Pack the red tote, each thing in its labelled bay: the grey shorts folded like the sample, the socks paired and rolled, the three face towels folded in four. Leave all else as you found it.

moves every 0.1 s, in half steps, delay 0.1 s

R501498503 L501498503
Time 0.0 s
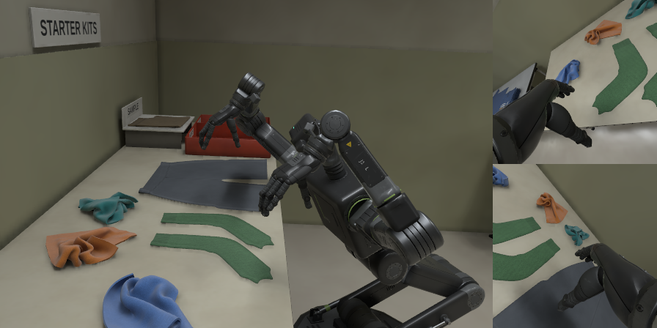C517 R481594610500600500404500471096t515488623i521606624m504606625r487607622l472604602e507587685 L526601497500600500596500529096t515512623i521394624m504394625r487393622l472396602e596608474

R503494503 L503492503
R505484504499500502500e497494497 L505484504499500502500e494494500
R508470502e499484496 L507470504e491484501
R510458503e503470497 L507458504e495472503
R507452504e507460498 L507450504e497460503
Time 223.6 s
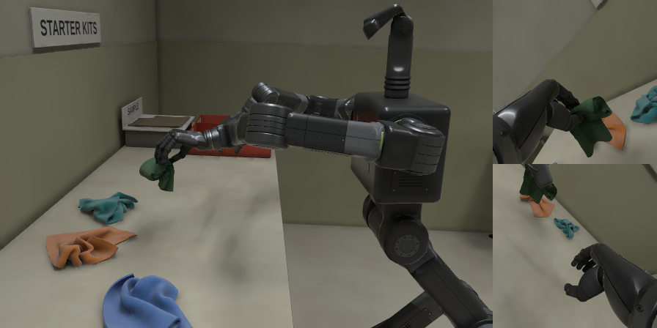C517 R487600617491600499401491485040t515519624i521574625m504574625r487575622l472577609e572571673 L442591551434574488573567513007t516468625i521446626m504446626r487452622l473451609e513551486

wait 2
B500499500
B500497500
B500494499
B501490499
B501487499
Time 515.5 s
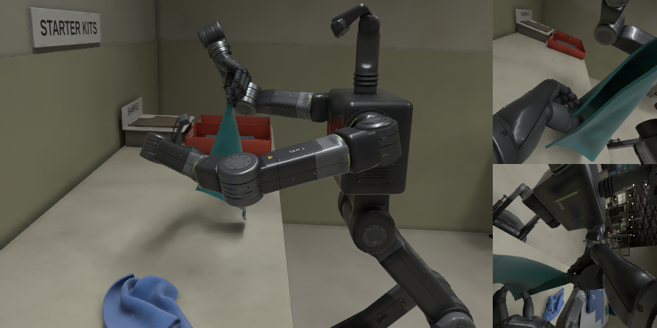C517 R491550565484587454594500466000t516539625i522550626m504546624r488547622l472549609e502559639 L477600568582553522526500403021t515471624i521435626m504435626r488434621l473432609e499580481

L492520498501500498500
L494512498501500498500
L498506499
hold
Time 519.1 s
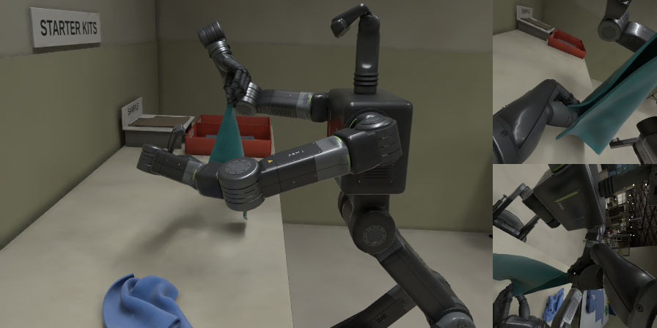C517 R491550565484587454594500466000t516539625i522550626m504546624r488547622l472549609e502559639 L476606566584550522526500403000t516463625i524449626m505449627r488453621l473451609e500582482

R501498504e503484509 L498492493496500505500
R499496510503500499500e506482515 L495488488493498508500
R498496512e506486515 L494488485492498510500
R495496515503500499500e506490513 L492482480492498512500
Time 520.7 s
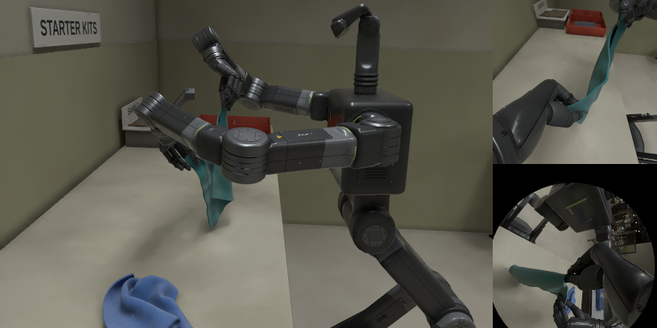C517 R486556580485591461593500464000t516539625i522550626m504546624r488547622l472549609e508556650 L466589546558581509535485408000t516463625i524450626m505449627r488453621l473451609e501561467

R489522515503502499500 L494452473486498517500
R487524513503500499500 L495448475487496519500
R488524511504500499500e506500508 L497448476487496519500
R487524508504502499500e507494511 L498446480487496519500
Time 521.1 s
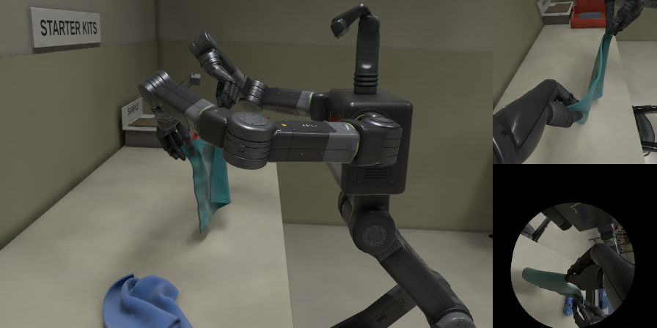C517 R484560583485591462593500463000t516539625i522550626m504546624r488547622l472549609e508559652 L464582541549587503538481410000t516463625i524450626m505449627r488453621l473451609e502552464

R486524504e503494505 L499446483486498518500
R482524503503502499500e500500500 L498446487483496520500
R481522500e494504492 L497444489482496522500
R481520500504502499500 L499448491484496522500
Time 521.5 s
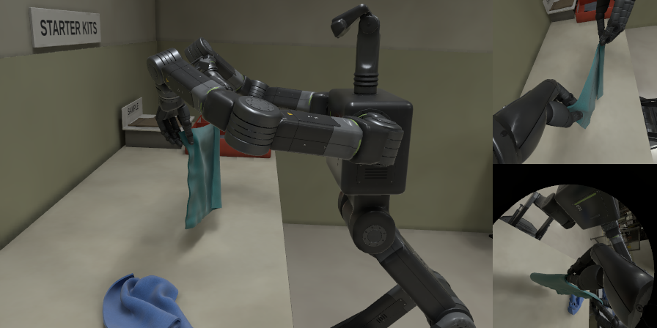C517 R480566584486592464593500462000t516539625i522550626m504546624r488547622l472549609e509558653 L462571537537593495544478413000t516462625i524449626m505449627r488453621l473451609e504544463

R482520498504502499500 L498450493484498522500
R482516496504502499500 L500458494486496518500
R482512496 L499464496486496517500
R487508496503502499500 L499472496489498515500
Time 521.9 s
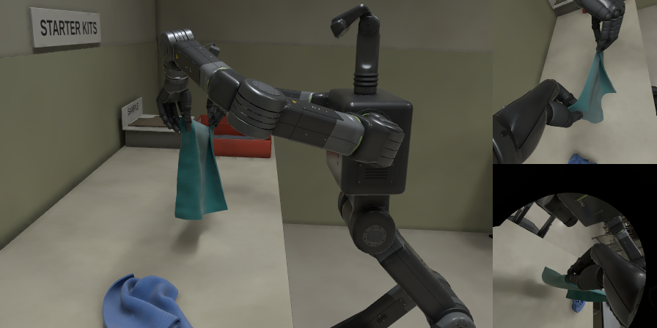C517 R476570584486593467592500461000t516539625i522550626m504546624r488547622l472549609e508559651 L461562535524596486549475417000t516462625i524449626m505449627r488453621l473451609e506536465

R489506496e497488495 L499476497491498514500
R493504496e499482497 L501482498492498510500
R494500498502500501500t500515495e502484501 L501486498496498507500
R498500499t501517494i498489496e499492497 L503492499497500503500
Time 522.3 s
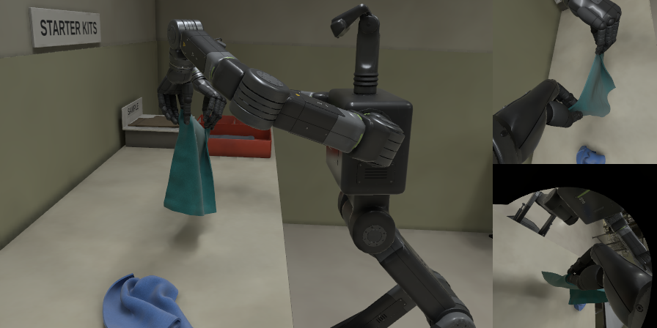C517 R473572583487594468592500461000t516539625i522550626m504546624r488547622l472549609e507557650 L460558535516597480553474419000t516462625i524449626m505449627r488453621l473451609e507532465

R500500500t501519493i498488495m501497499
Rt501521492i498487495m501496499
Rt501523491i497486494m501495498
Rt501525489i497485493
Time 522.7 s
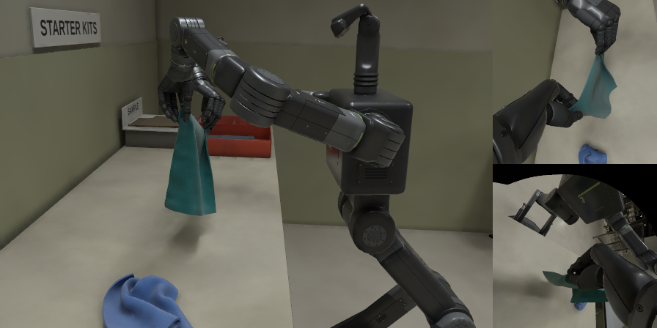C517 R473572583486594468592500461000t516539625i523551626m504546625r488547622l472549609e507556649 L460557535514597478554474420000t516462625i524449626m505449627r488453621l473451609e507531466

hold
Rt503522491i502485494m500496498
Rt502521492i503485495
Rt501515495i502488496m500498499
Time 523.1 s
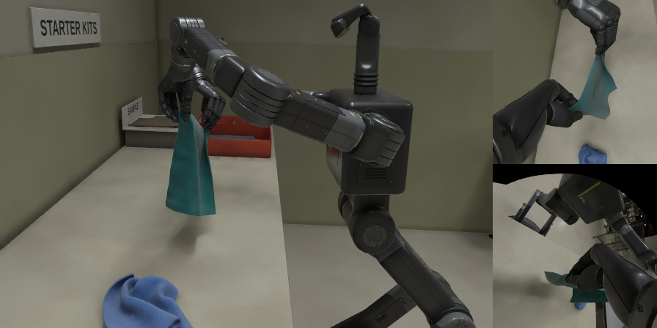C517 R473572583486594468592500461000t516539625i518552626m504546625r488547622l472549609e507556650 L460557535514597478554474420000t516462625i524449626m505449627r488453621l473451609e507531466

Rt499513496i500489496
hold
R501504498500504500500
R499512496500506500500
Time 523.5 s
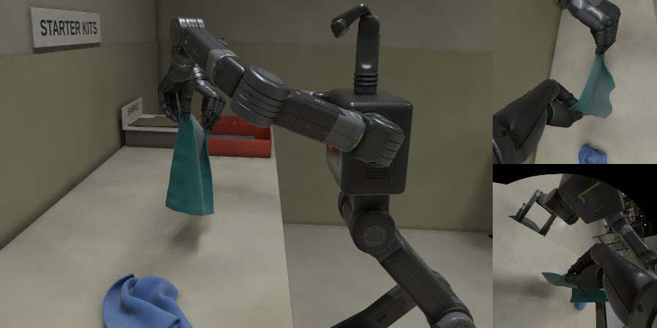C517 R473572583486594468592500461000t517539625i521551626m503546625r488547622l472549609e507557649 L460557534514597478554474420000t516462625i524449626m505449627r488453621l473451609e507531466

R497526491500510500500
R494536485500514500500t499516494i499489496
R491544482500520500500t500518493i498488495m501497498
R490548480500522500500t500520492i498487495m501496498
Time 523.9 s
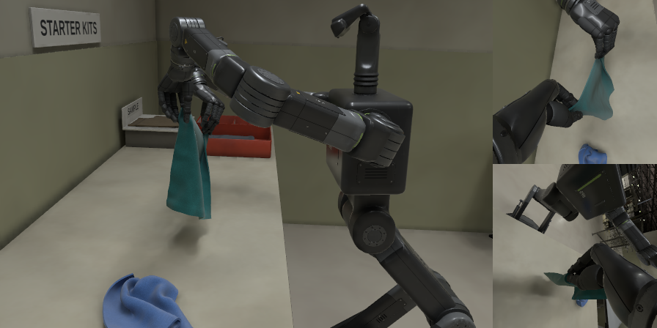C517 R472576581485594469590500455000t517539625i522551626m503546625r488547622l472549609e507559650 L460557535514597478554474420000t516462625i524449626m505449627r488453621l473451609e507531466

R488546477499524502500t500522491i498486494
R489546475500526500500t501524490i498484493m501495497e506518508
R489536475500526500500 Lt502475490
R492528479500522500500
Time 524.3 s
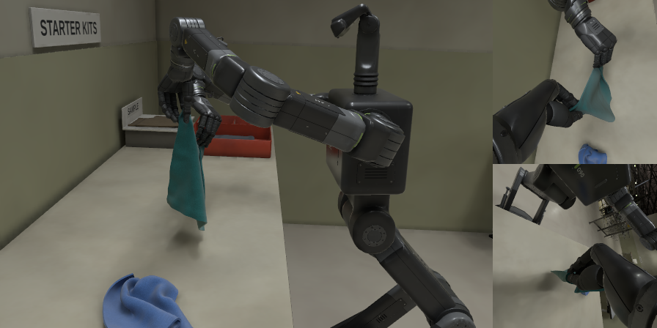C517 R469585577480594472582500442000t516541625i522551626m504546625r488547622l472549609e508564651 L460557535514597478554474420000t516462625i525449626m505449627r488453621l473451609e507531466

R496516486500514500500
R500508494500508500500i499484493
hold
hold
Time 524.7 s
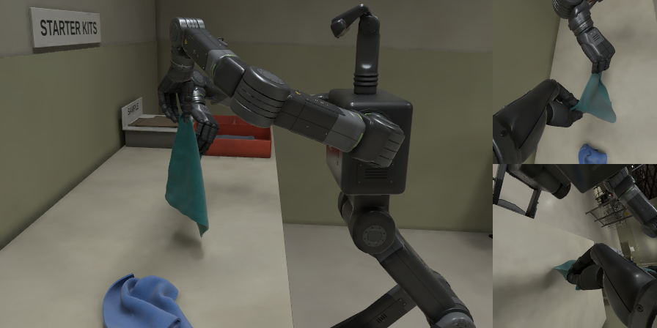C517 R468589574478594474575500434000t515542624i520552626m504547625r488547622l472549609e509565652 L460557535514597478554474420000t516462625i525448626m505449627r488453621l473451609e507531466

hold
hold
Rt503519492i502485494m500496498r500501500l500502500
R502500501t502505497i503496498m500506500r500507500l499508501
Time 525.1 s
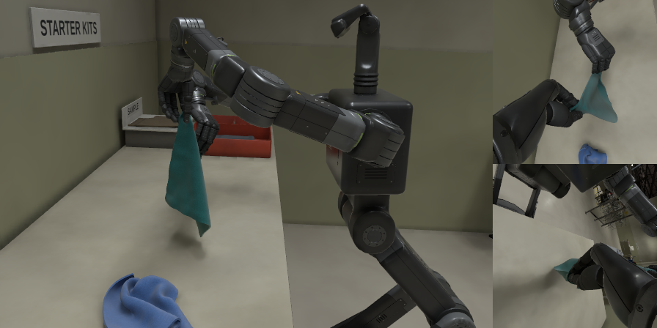C517 R468589574477594474575500434000t514542624i518552626m504547625r488548622l472549609e509565652 L460557535514597478554474420000t516462625i525448626m505449627r488453621l473451609e507531466

Rt501490499i502510499m500513500r500517500l499515501
Rt500484500i500514499m500516500r500515500l499516500
R502498501t501483501i500515499m500514500r501510499l501511499
Rt501487501i500509500m500510501r500509499l501509499
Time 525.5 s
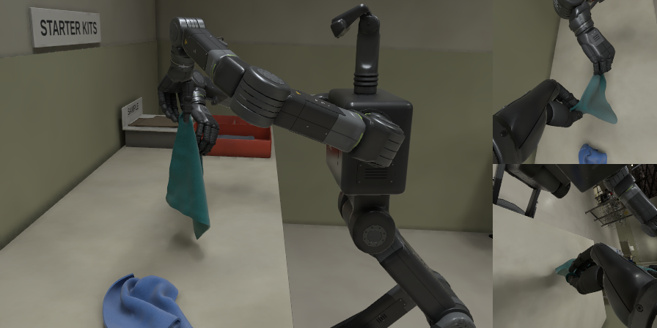C517 R468590574477594474575500434009t514535623i521560625m504559625r488561622l471562610e509565652 L460557534514597478554474420000t516462625i525449626m505449627r488453621l473451609e507531466

Rt500497500i500502500m500505500r500505500l501504500
Rt500501500m500501500
hold
R502498501r500499500
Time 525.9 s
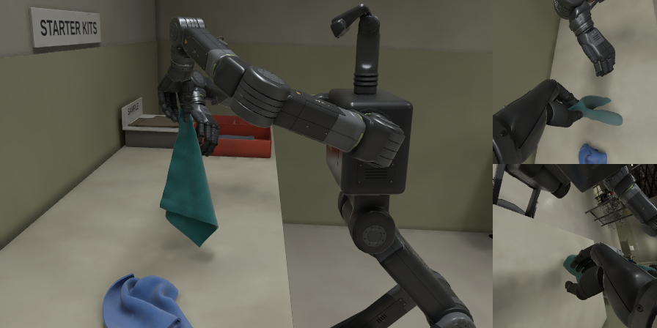C517 R468590575477594474575500434028t515525624i521568625m504568625r488569621l473570609e509565652 L460557534514597478554474420000t516462625i525449626m505449627r488453621l473451609e507531466

hold
R501498503
hold
hold
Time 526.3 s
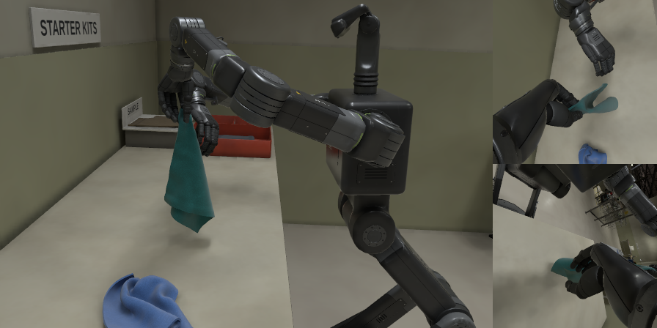C517 R467590575477594474575500434027t515526624i521568625m504567625r488568621l473570609e509565652 L460557534514597478554474420000t516462625i525449626m505449627r488453621l473451609e507531466

hold
hold
R501498503502502501500
R500498506503506499500
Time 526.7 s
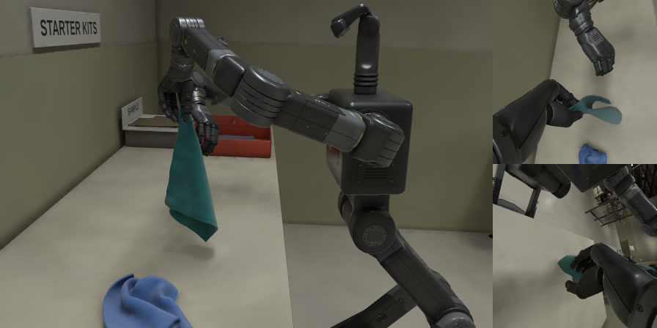C517 R467590575477594474575500434027t515526624i521568625m504567625r488568621l473570609e509565652 L460557534514597478554474420000t516462625i525449626m505449627r488453621l473451609e507531466

R500496513503510497500
R499496516504512495500
R496496518504516493500
R493498521506518494500
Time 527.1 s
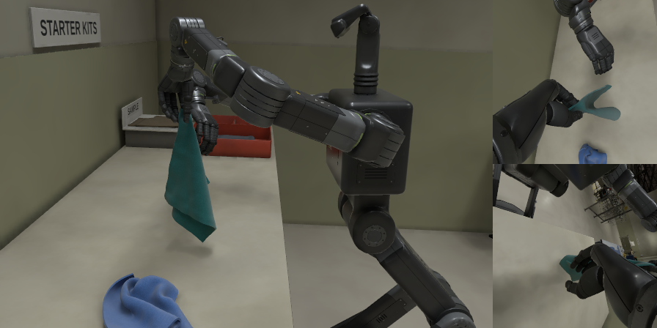C517 R467590577478595477571500430027t515526624i521568625m504567625r488568621l473570609e510565654 L460557534514597478554474420000t516462625i525449626m505449627r488453621l473451609e507531466

R493498523507522492500
R494498525507524492500
R494498525508526490500
R493498523510528489500
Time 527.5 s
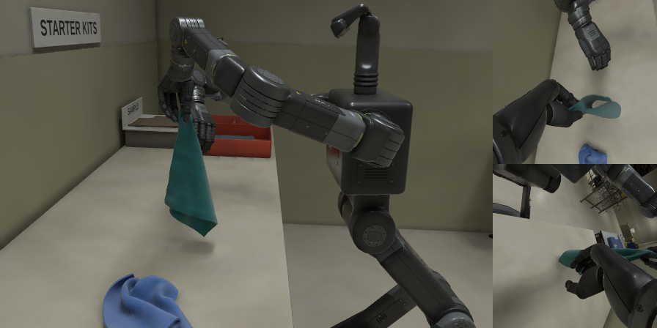C517 R465590582480597484561499421027t515526624i521568625m504567625r488568621l473570609e511564656 L460557534514597478554474420000t516462625i525449626m505449627r488453621l473451609e507531466

R489498520509530484500
R488498517506530481500
R488498517506530477500e497486497
R491500516506528475500e496488494
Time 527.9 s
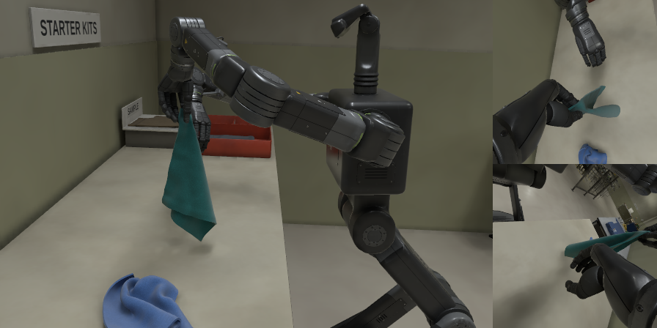C517 R463590586488599492545499411027t515526624i521568625m504567625r488568621l473570609e512563657 L460557534514597478554474420000t516462625i525449626m505449627r488453621l473451609e507531466

R491502516504528474500
R491504514504528476500
R489504513504528476500
R490506511504528474500
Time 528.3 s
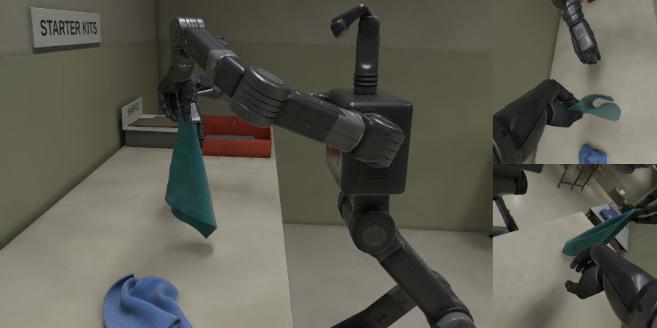C517 R462590589504600496527495404027t515526624i521568625m504567625r488568621l473570609e511561656 L460557534514597478554474420000t516462625i525449626m505449627r488453621l473451609e507531466

R490508511504528474500
R491508510504528474500
R491508510504528476500
R489508507504528476500
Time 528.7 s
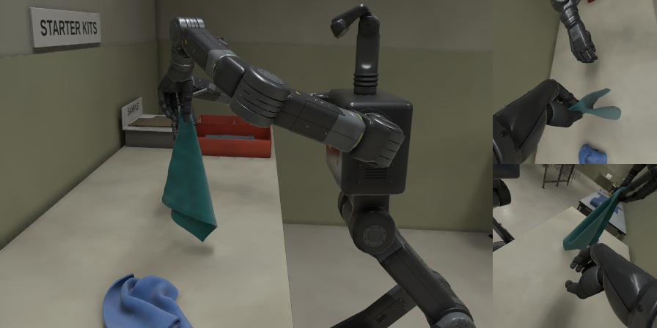C517 R460592592520598497508495400027t515526624i521568625m504567625r488568621l473570609e510562654 L460557534514597478554474420000t516462625i525449626m505449627r488453621l473451609e507531466

R489510507504528474500
R490508505504528474500
R491508503502528475500
R491508503497528476500
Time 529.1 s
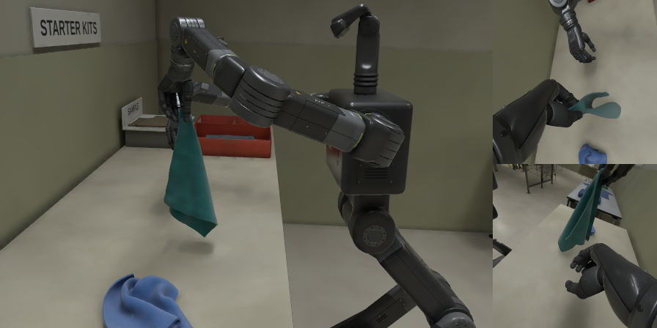C517 R458594593536593494489498401027t515526624i521568625m504567625r488568621l473570609e509563653 L460557535514597478554474420000t516462625i525449626m505449627r488453621l473451609e507531466

R491510503493530477500e498510499
R489510503490530478500e503512503
R489512503488530479500e503516505
R491512501488528479500e504522506
